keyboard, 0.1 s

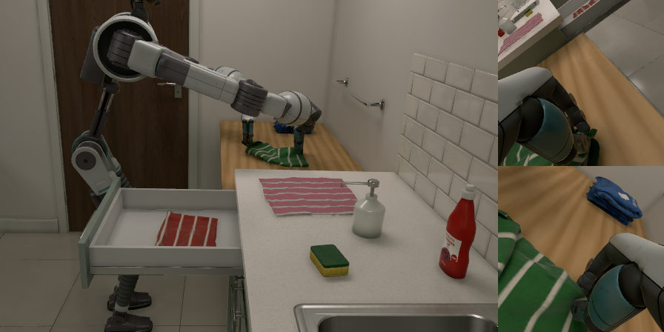R 272 670 2167, 0 100 2, 1 -2 100, 2, tips 23 49 151, 29 71 153, 6 72 153. L 19 627 2178, 0 100 -3, -5 3 100, 0, tips 22 -51 151, 29 -70 154, 6 -67 153. Base. Camera 1503, 2 33 94, 100 -5 0

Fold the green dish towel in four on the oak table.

R> r6 x2 thumb 0 1 0 middle 0 -1 0
